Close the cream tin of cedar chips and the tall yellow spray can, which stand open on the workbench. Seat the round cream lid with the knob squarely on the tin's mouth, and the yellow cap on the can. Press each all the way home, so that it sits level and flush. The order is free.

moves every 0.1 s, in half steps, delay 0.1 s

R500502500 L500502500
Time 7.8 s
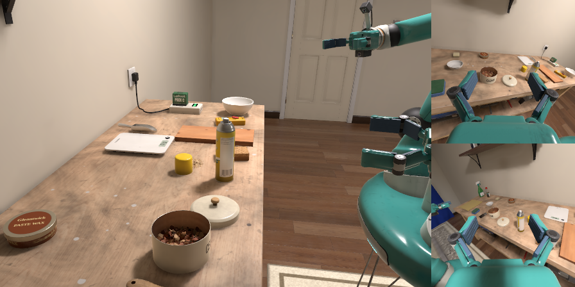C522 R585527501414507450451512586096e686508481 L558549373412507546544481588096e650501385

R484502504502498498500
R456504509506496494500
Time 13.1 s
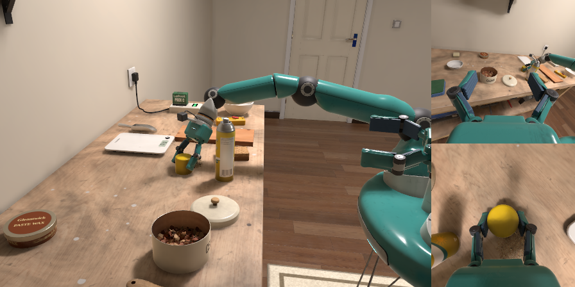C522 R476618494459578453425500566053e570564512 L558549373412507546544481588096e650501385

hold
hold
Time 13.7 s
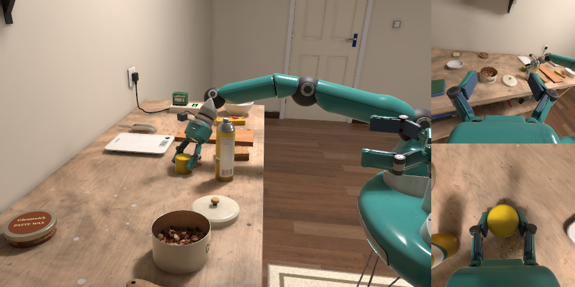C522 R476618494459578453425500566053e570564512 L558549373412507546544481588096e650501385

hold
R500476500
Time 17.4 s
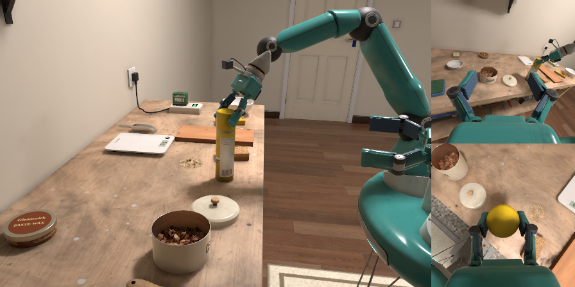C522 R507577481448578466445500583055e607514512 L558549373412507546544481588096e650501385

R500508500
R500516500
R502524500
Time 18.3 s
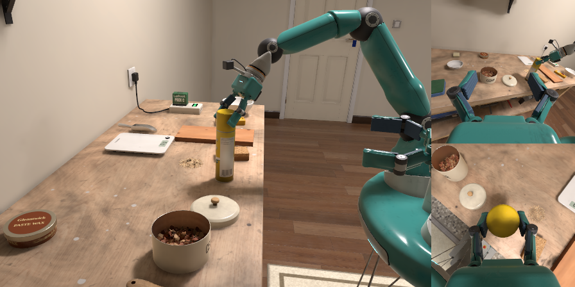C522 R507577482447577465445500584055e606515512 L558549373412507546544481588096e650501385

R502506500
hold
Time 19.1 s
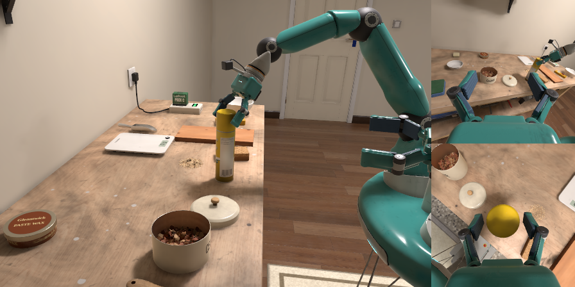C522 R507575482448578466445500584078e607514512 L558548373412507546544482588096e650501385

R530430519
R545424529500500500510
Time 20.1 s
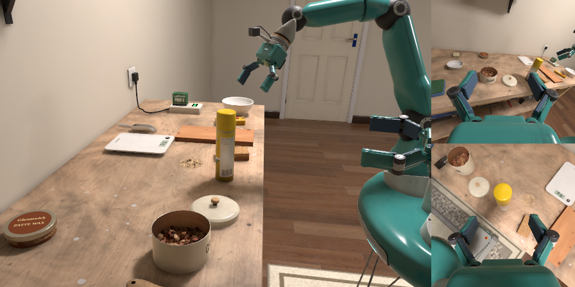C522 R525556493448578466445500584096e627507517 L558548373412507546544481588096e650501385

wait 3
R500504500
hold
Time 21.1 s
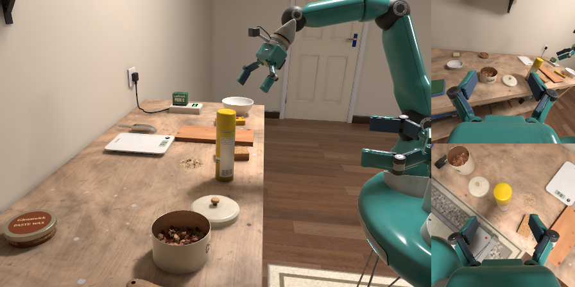C522 R525557493448578466445500584096e627507517 L557548374412509547545482588096e651501385

L455494551484510486500
L440494567478514479500
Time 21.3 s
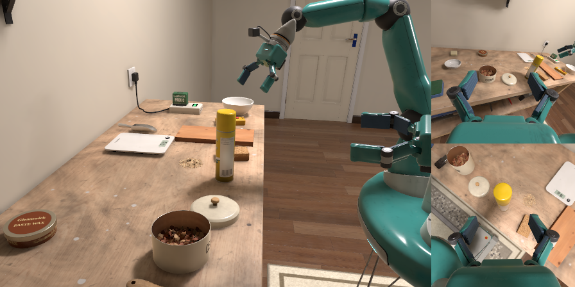C522 R525557493448578466445500584096e627507517 L552548379414516549547484587096e655502381

L432500574475516475497
L428506576473514475500
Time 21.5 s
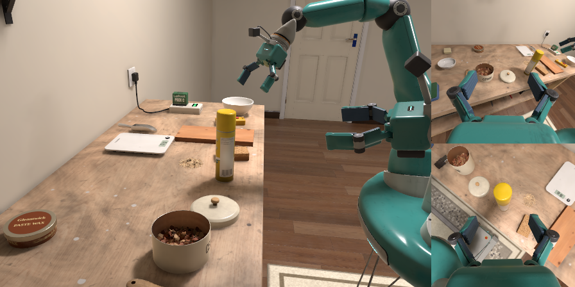C522 R525556493448578466445500584096e627507517 L545547387420528553551488585096e656504373

L428520576473514477493
L428530576475514477500
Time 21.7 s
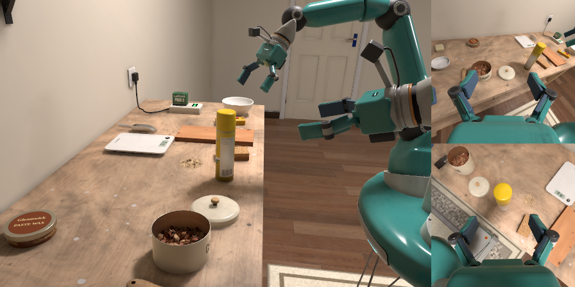C522 R525557493448578466445500584096e627507517 L537549395425540553555492583089e649505366

L430546574477514477495
L434558570476514479500
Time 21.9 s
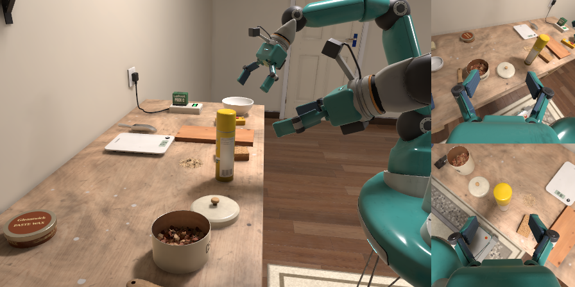C522 R525557493448578466445500584096e627507517 L530553403432551553559495581085e638504364

L438572567476514481492
L444582561480512482500
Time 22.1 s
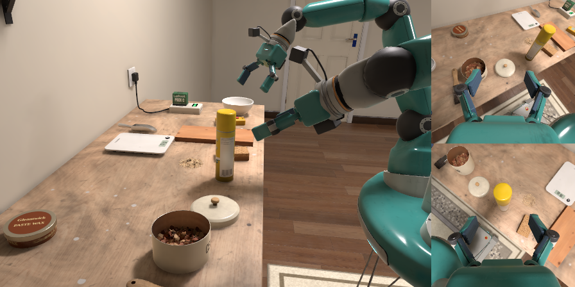C522 R525557493448578466445500584096e627507517 L523560411439560551563497578079e626505365

L451590555482510482490
L455596549482510484500
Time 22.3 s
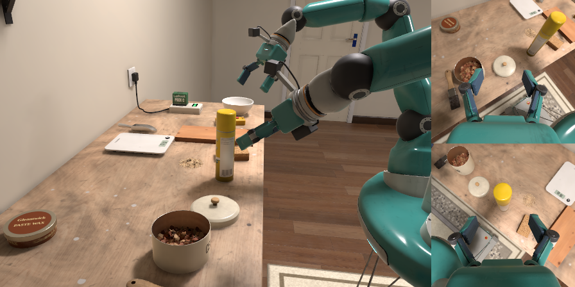C522 R525557493448578466445500584096e627507517 L518569417445568549566498575072e614506368

L457598547482510486490
L457596547484508486500
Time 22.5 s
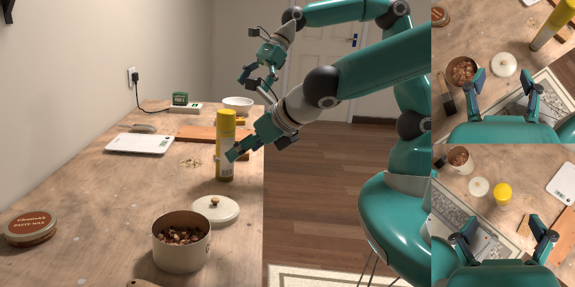C522 R525557493448578466445500584096e627507517 L513579422451574547568499573064e603509371

L459594545484508488492
L463588541486508488500
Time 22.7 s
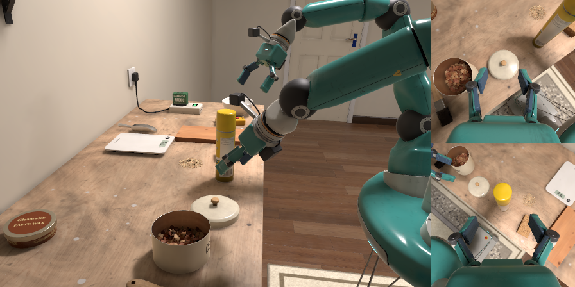C522 R525557493448578466445500584096e627507517 L508589427457579544571500571057e593513376

L469574535488508490496
L477554525490506492500
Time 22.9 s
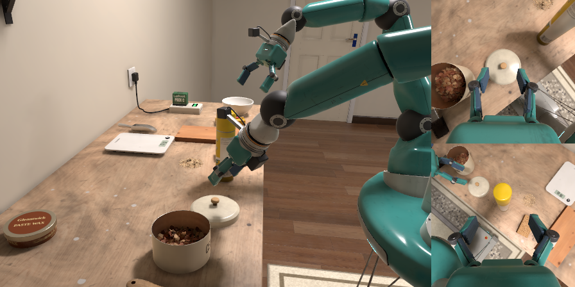C522 R525557493448578466445500584096e627507517 L504598431461583541573500569053e585518380

L488532514
L496514504
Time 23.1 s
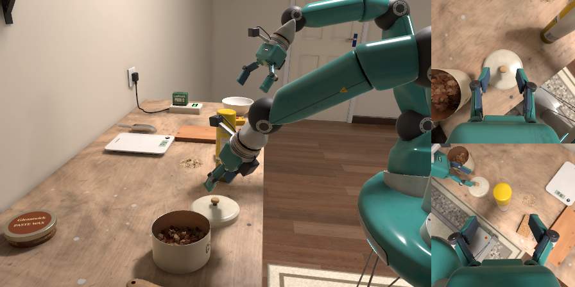C522 R525557493448578466445500584096e627507517 L503601433464584540574500568053e582520383

L502504500500500500500
hold
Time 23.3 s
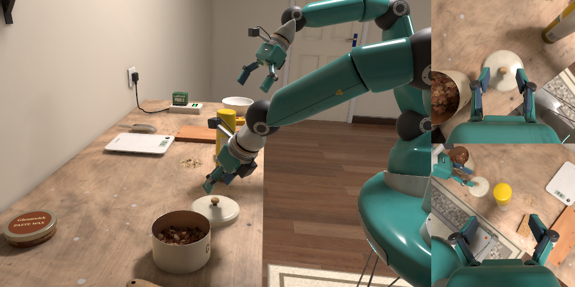C522 R525557493448578466445500584096e627507517 L503602433464584540574500568053e581520383

hold
L496526506500500500497
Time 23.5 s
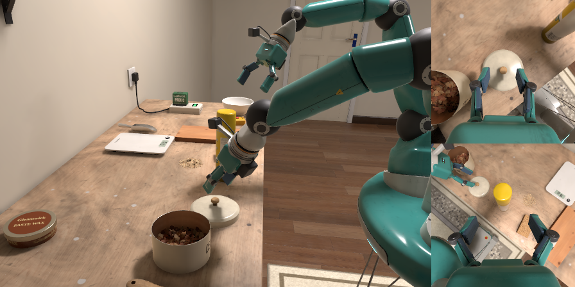C522 R525557493448578466445500584096e627507517 L503602433464584540574500568053e581520383

L492552512500500500492
L492560512
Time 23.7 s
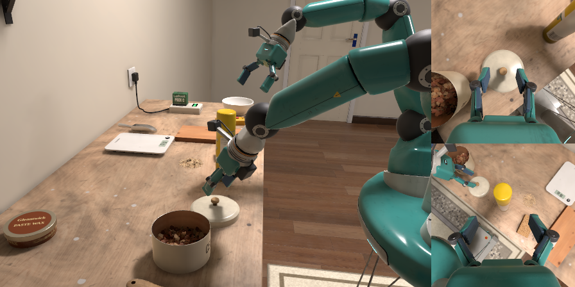C522 R525557493448578466445500584096e627507517 L502607434464584540574500568053e579523384

L496548506500500500460
L500528502500500500460
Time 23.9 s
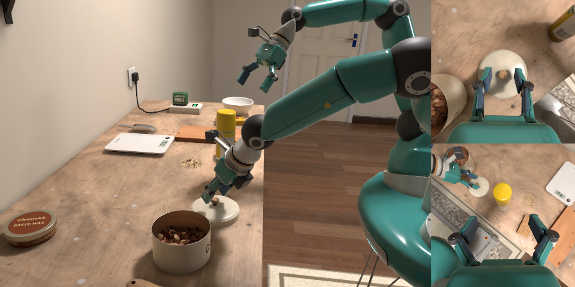C522 R525557493448578466445500584096e627507517 L501612435464585540574500567035e576525385

L502512500500500502465
hold
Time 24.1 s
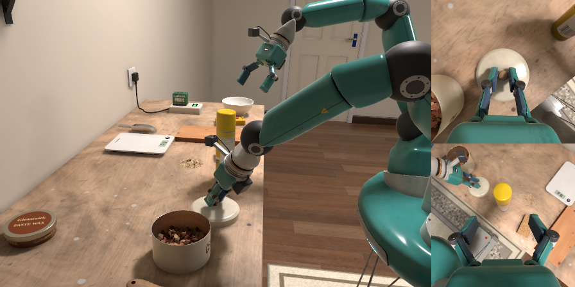C522 R525557493448578466445500584096e627507517 L501613435464584540574500568021e576526385

L502504500500500500500
hold
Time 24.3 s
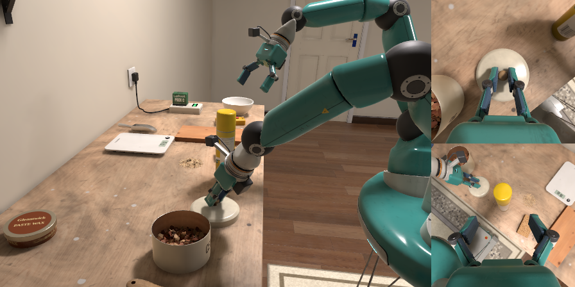C522 R525557493448578466445500584096e627507517 L501613435463584540574500568020e576526385

hold
L502480500
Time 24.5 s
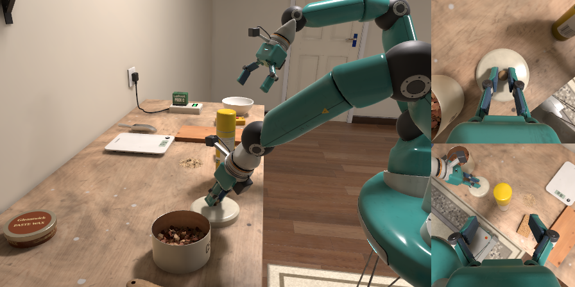C522 R525557493448578466445500584096e627507517 L501613435463584540574500568020e576526385

L500454498
L496428492500498500500
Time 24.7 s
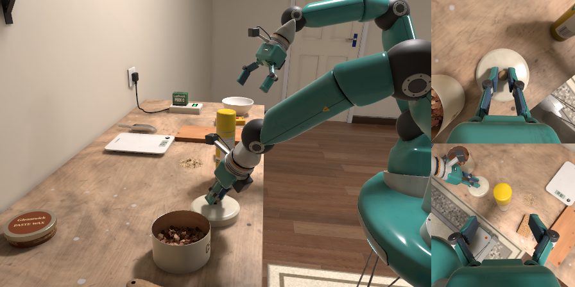C522 R525557493448578466445500584096e627507517 L501609435464584540574500568020e577524384

L494418484500494500500
L489424470500490500500
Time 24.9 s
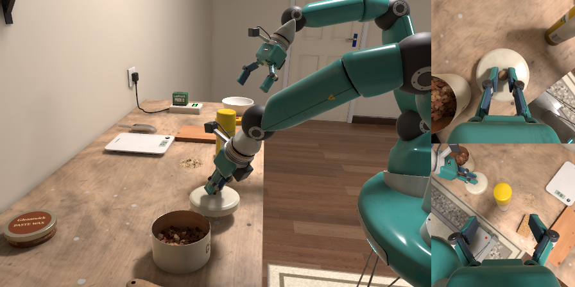C522 R525557493448578466445500584096e627507517 L500600433463584539572500569020e581521384

L483440462500488500500
L483462462500490500500
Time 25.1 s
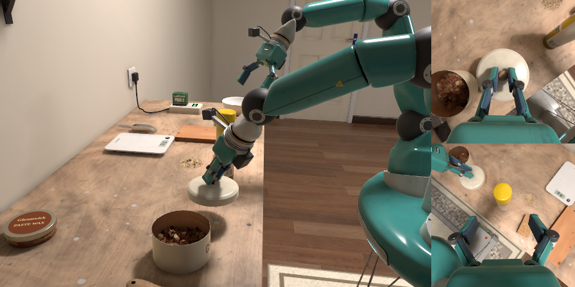C522 R525557493448578466445500584096e627507517 L498593429461584537569500572020e583519382

L487476470500492500500
L494490484
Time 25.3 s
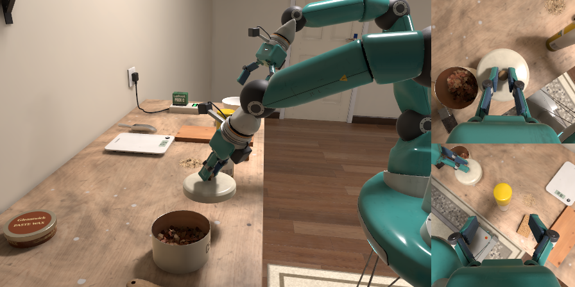C522 R525557493448578466445500584096e627507517 L497590426460584536567500574020e583519381

hold
hold
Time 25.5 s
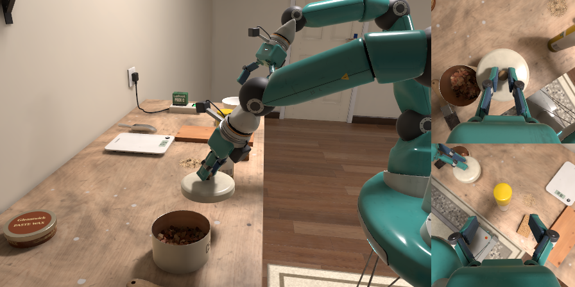C522 R525557493448578466445500584096e627507517 L496590425460584536567500575020e584519381

hold
hold
L502502500
hold
L502502500
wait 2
L491500474
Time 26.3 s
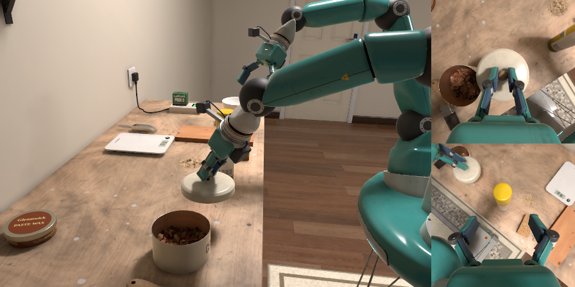C522 R525557493448578466445500584096e627507517 L496590425460584536567500575020e584519381

L477500445
L466502421
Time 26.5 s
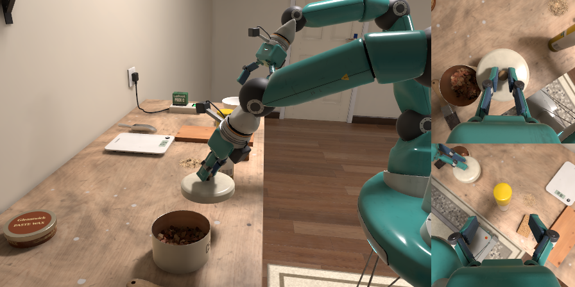C522 R525557493448578466445500584096e627507517 L495590422460584536567500575020e583520379

L462502413
L462502411
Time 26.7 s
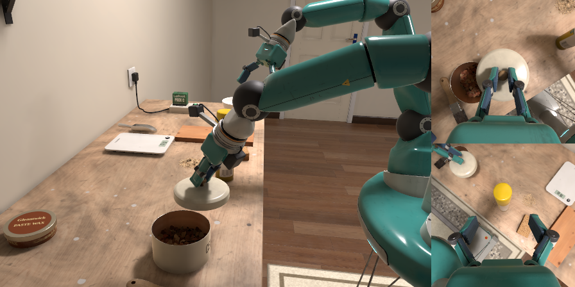C522 R525557493448578466445500584096e627507517 L491590413460584536567500574020e581522376

L464502417
L475516439
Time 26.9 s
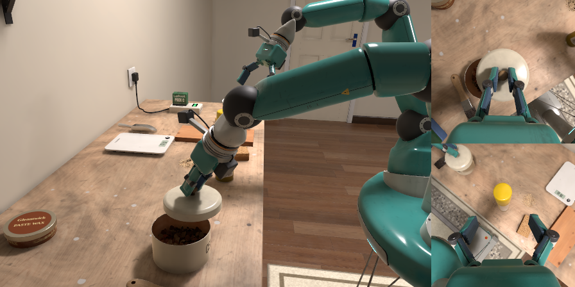C522 R525557493448578466445500584096e627507517 L487590403460584536567500574020e578526373

L485528466
L494528486
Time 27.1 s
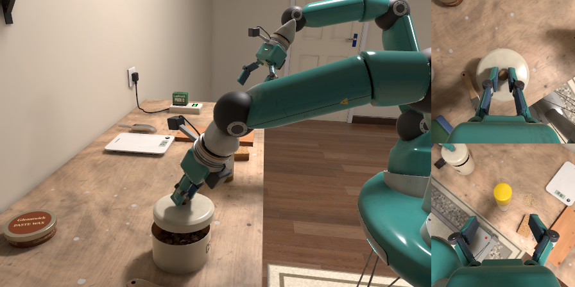C522 R525557493448578466445500584096e627507517 L484592398460584536567499574020e577528371

L500520496
L504520500
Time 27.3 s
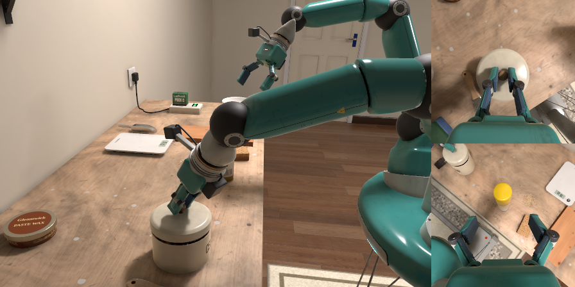C522 R525557493448578466445500584096e627507517 L483595397460584536567500574020e576529371

L502520500
L500512500
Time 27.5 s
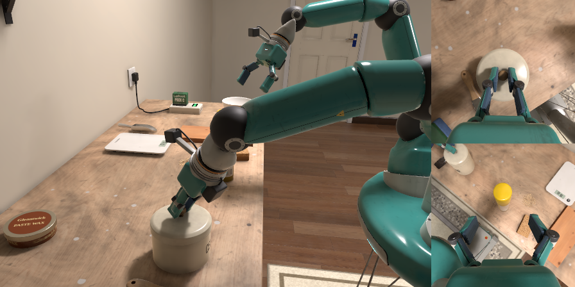C522 R525557493448578466445500584096e627507517 L484597397460584536567500574020e576529371

hold
hold
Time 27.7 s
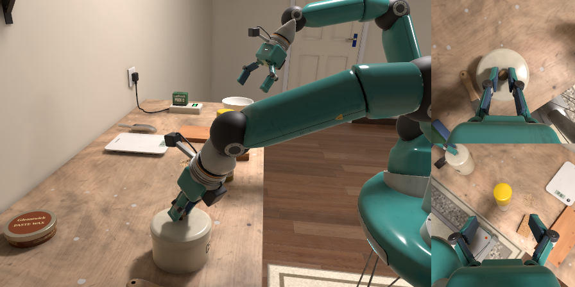C522 R525557493448578466445500584096e627507517 L483598397460584536567500575020e575529371

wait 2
L502508500
L502514500
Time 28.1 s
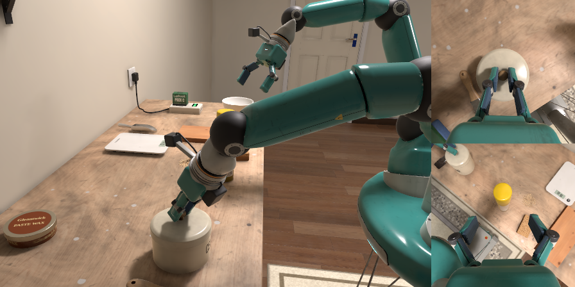C522 R525557493448578466445500584096e627507517 L483598397460584536567500575020e575529371

L502518500
L502518500
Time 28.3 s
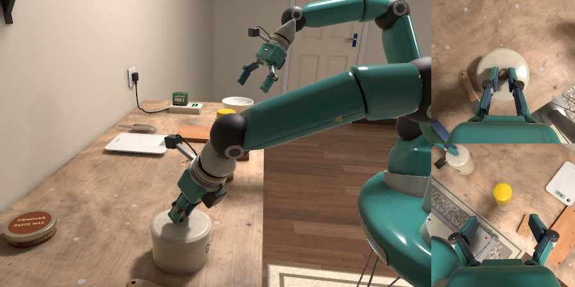C522 R525557493448578466445500584096e627507517 L483599397460584536567500575020e575530371

L502522500
L502526500
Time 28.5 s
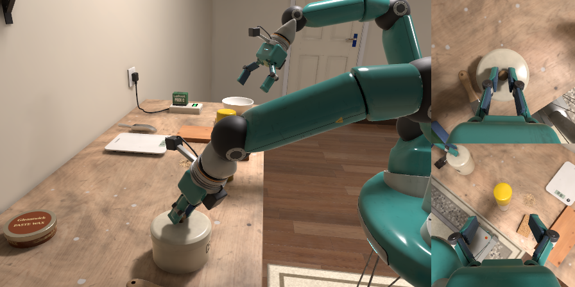C522 R525556493448578466445500584096e627507517 L483599397459584536567500575020e575530371

L502528500
hold
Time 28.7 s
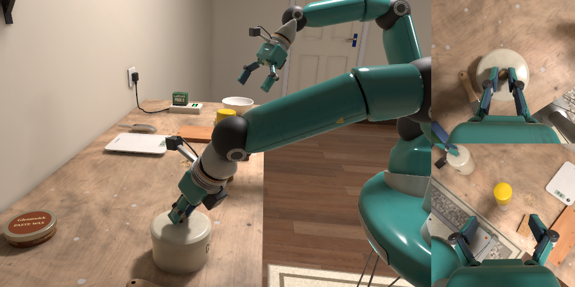C522 R526556493448578466445500584096e627507517 L484599397459584536566500575020e575530370

hold
L502518500
L502512500498500496521
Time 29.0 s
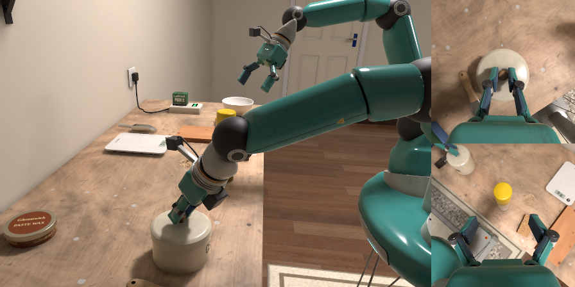C522 R526557493448578466445500584096e627507517 L484599397459583536566500575020e575530370

L502510500
hold
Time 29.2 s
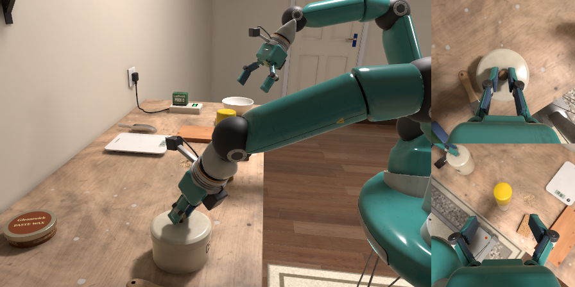C522 R525557493448578466445500584096e627507517 L483599397459584536566500575020e575530371

hold
hold
